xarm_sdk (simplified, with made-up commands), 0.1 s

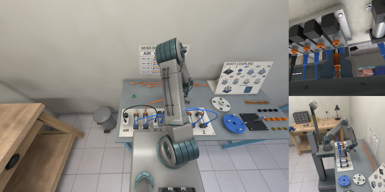R 317 -102 110, -68 17 -71, -24 -97 0, 12. Base. Head 0 54. Camera -4 150 760, 58 0 -81, 0 -100 0
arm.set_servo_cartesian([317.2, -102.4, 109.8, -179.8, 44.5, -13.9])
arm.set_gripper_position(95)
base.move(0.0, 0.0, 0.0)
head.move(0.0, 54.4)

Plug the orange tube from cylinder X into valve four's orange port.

arm.set_servo_cartesian([315.4, -102.4, 104.5, -179.4, 45.6, -13.6])
arm.set_gripper_position(3)
